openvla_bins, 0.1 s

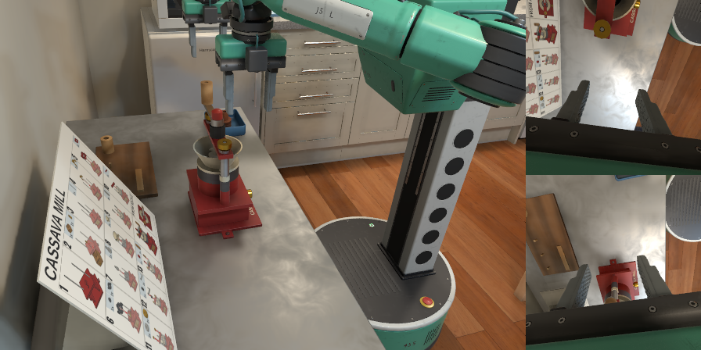R -136 -308 1082, -5 83 55, 96 -12 27, 60. L -25 -125 779, -5 83 55, 96 -12 26, 60. Camera 655, 5 -83 -55

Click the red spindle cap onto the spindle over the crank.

done
